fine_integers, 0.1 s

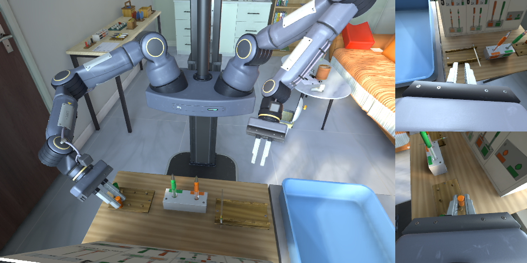R 590 -191 816, 20 74 -64, 96 -26 0, 15. L 470 211 907, 74 -21 -64, -27 -96 0, 15. Base. Camera 968 84 1401, -78 -8 -62, -11 99 0
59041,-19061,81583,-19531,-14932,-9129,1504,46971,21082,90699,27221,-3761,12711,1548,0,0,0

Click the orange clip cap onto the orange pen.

59083,-19054,81691,-19527,-14951,-9147,917,46972,21081,90700,27219,-3759,12710,1548,-1,0,-1
